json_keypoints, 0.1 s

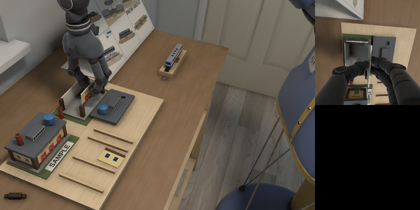R 762 -31 89, -8 2 -100, -94 32 8, 0, tips 0 -6 176, 15 14 177, -15 14 178. Camera 562 670 667, 0 -74 -67, -100 -6 6
{"arm": {"points": [771.0, -32.8, 209.0, 771.4, -34.0, 88.6, 752.5, -27.6, 90.2], "thumb": [0.0, -5.9, 175.6], "index": [15.2, 13.7, 177.5], "middle": [-15.2, 13.9, 177.5]}}

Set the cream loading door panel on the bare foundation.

{"arm": {"points": [771.8, -32.6, 205.8, 772.2, -33.9, 85.4, 753.3, -27.5, 86.9], "thumb": [0.0, 10.1, 167.3], "index": [15.2, 0.2, 172.2], "middle": [-15.2, 0.8, 172.3]}}
